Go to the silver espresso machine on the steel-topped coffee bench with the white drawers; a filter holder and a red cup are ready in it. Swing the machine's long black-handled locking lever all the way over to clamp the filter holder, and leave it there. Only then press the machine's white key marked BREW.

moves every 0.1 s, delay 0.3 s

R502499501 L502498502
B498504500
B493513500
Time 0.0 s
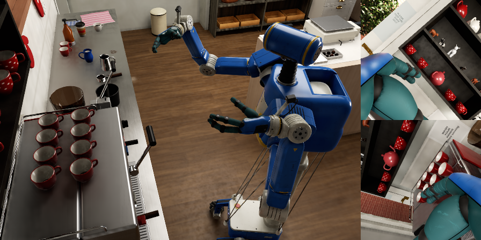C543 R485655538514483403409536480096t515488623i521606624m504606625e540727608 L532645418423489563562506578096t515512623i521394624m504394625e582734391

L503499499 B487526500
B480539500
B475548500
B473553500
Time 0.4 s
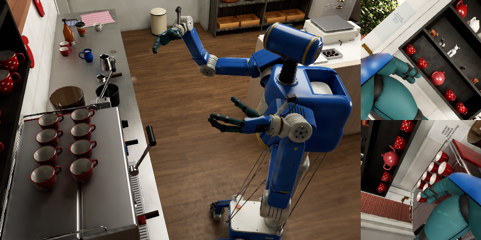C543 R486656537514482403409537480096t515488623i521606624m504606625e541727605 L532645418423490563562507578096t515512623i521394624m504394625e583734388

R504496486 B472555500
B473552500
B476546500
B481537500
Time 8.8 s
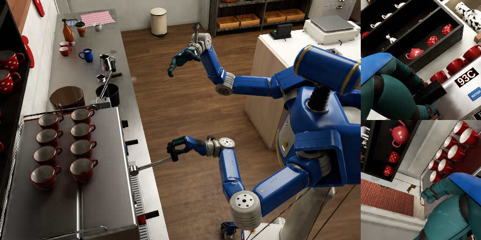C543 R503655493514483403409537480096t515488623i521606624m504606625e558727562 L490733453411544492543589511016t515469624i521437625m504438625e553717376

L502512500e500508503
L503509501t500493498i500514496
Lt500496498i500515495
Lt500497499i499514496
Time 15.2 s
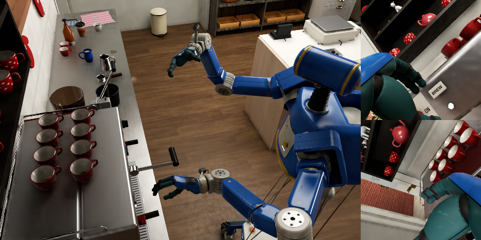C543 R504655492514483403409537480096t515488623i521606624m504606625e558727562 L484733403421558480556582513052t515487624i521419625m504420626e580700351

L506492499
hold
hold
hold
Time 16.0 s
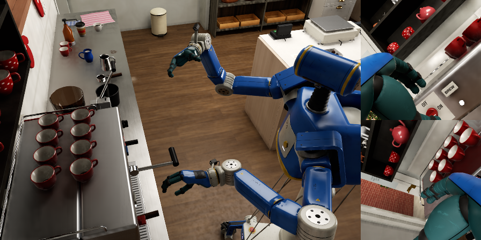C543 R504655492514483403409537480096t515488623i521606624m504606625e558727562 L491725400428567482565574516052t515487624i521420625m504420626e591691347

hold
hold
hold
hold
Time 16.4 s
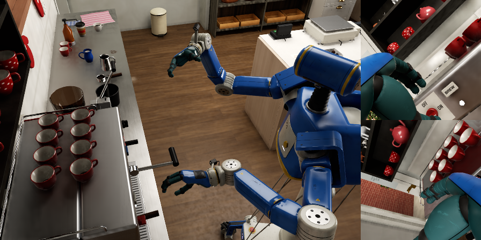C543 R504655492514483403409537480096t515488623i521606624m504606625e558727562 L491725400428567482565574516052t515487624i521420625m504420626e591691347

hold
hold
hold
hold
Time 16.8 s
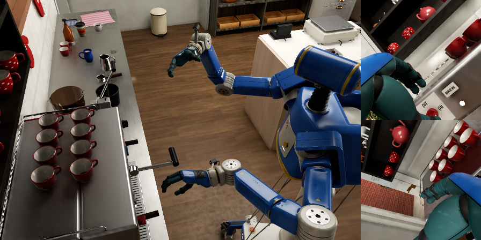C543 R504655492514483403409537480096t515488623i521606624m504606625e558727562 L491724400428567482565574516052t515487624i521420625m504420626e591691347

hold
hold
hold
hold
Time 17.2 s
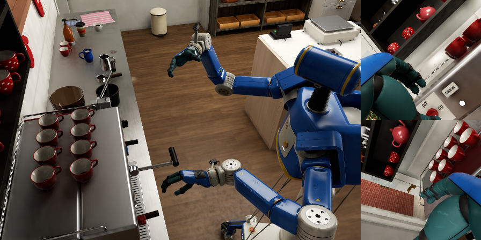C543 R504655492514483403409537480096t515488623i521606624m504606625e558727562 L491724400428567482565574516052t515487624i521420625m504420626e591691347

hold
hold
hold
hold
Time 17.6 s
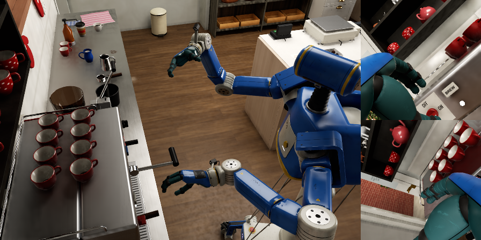C543 R504655492514483403409537480096t515488623i521606624m504606625e558727562 L491724400428567482565574516052t515487624i521420625m504420626e591691347

hold
hold
hold
hold
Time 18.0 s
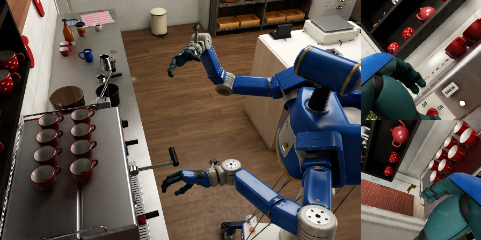C543 R504655492514483403409537480096t515488623i521606624m504606625e558727562 L491724400428567482565574516052t515487624i521420625m504420626e591691347

done
